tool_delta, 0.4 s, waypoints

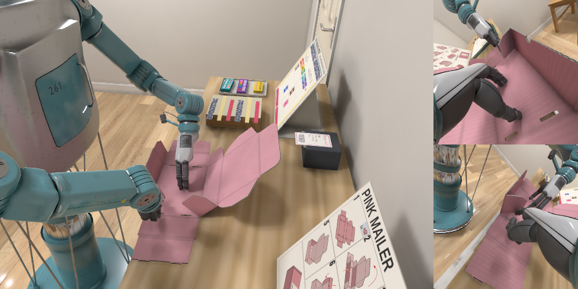R -162 666 609, -2 99 -14, 12 14 98, 0, tips 26 84 87, 17 139 101, 5 40 63. L -96 672 829, 1 100 0, 2 0 100, 76, tips 15 -2 125, 21 -93 125, 4 -93 125. Base. Camera 1489, 0 56 83, 100 -1 0

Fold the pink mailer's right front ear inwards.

R527524506500500500500i516509491m500500500 L502503508499501500502t500501500i500500500m500499501
